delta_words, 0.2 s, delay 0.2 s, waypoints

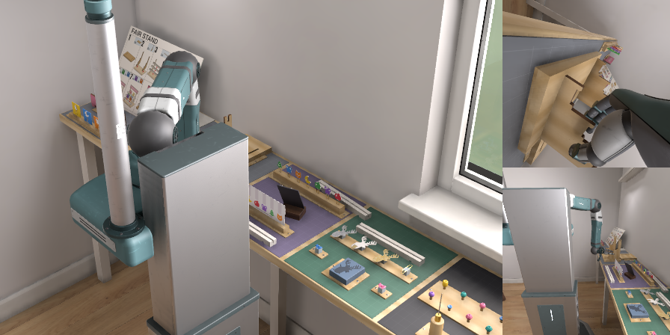R -134 1339 2133, 68 26 68, -71 6 70, 30, tips 15 25 125, 21 70 125, 4 69 125. Base. Camera 2245, 0 54 84, 100 1 0

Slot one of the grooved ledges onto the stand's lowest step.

R left 20 up 5 near 19 tipnear 8 cw 1 tipleft 8 open 1t500500500i500500500m500500501 B500500500
